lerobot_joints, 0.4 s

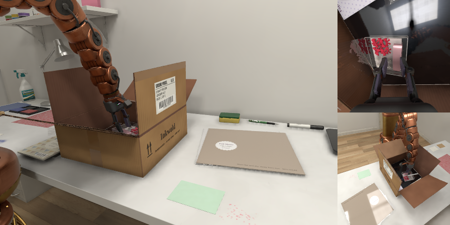R joints 13 9 10 29 -42 8 -64, 536 -151 60, 24 -7 -97, -94 22 -25, 32. Torso joints 524. Camera -127 -743 374, 83 47 -29, 48 -88 -5
{"j1.pos": 12.6, "j2.pos": 9.2, "j3.pos": 9.9, "j4.pos": 29.5, "j5.pos": -41.9, "j6.pos": 7.8, "j7.pos": -63.7, "grip.pos": 34, "t1.pos": 523.8}

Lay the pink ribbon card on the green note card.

{"j1.pos": 19.5, "j2.pos": 7.4, "j3.pos": -4.8, "j4.pos": 35.1, "j5.pos": -33.4, "j6.pos": -5.6, "j7.pos": -55.4, "grip.pos": 34, "t1.pos": 523.0}
